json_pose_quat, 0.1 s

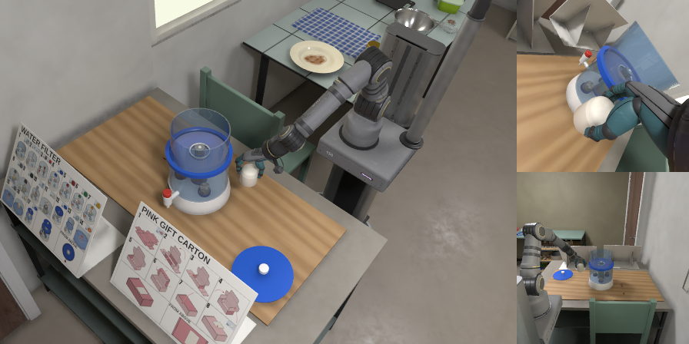R 496 -168 204, 0 0 -100, 35 -94 0, 51, tips 13 8 105, 20 72 105, 5 72 105. Base. Camera 1317 350 1317, -57 -34 -75, -61 78 11
{"arm": {"position": [0.496, -0.168, 0.204], "rotation": [0.001, -0.984, -0.176, -0.001], "gripper": 0.051, "thumb": [0.013, 0.008, 0.105], "index": [0.020, 0.072, 0.105], "middle": [0.005, 0.072, 0.105]}, "base": [0.000, 0.000, 0.000]}

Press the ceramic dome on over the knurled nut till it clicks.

{"arm": {"position": [0.499, -0.178, 0.276], "rotation": [0.003, -0.983, -0.182, 0.001], "gripper": 0.036, "thumb": [0.014, 0.029, 0.102], "index": [0.019, 0.062, 0.104], "middle": [0.005, 0.062, 0.103]}}
